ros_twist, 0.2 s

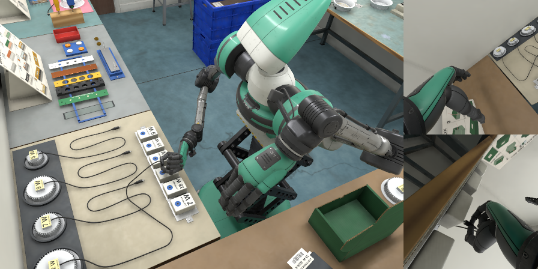R 473 -17 79, 100 -7 -1, 7 100 1, 0, tips 18 37 105, 19 56 108, 6 44 63, -10 43 56, -22 42 51. L 425 441 505, 0 0 -100, -100 0 0, 96, tips 15 12 123, 21 -106 124, 4 -106 125, -13 -107 122, -28 -104 102. Base. Camera 709 743 1089, -33 -61 -72, -90 43 5

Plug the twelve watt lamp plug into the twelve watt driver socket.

right_twist: {linear: {x: 0.000, y: 0.001, z: -0.043}, angular: {x: 0.00, y: 0.00, z: 0.00}}
right_gripper: {position: 0.000}
right_thumb: {thumb_x: 0.000, thumb_y: -0.004, thumb_z: 0.007}
right_index: {index_x: 0.000, index_y: 0.000, index_z: -0.005}
right_middle: {middle_x: 0.000, middle_y: 0.000, middle_z: 0.000}
right_ring: {ring_x: 0.000, ring_y: 0.000, ring_z: 0.000}
right_little: {little_x: 0.000, little_y: 0.000, little_z: 0.000}
left_twist: {linear: {x: 0.000, y: 0.000, z: 0.000}, angular: {x: 0.00, y: 0.00, z: 0.00}}
left_gripper: {position: 0.096}
left_thumb: {thumb_x: 0.000, thumb_y: 0.000, thumb_z: 0.000}
left_index: {index_x: 0.000, index_y: 0.000, index_z: 0.000}
left_middle: {middle_x: 0.000, middle_y: 0.000, middle_z: 0.000}
left_ring: {ring_x: 0.000, ring_y: 0.000, ring_z: 0.000}
left_little: {little_x: 0.000, little_y: 0.000, little_z: 0.000}
cmd_vel: {linear: {x: 0.000, y: 0.000}, angular: {z: 0.00}}
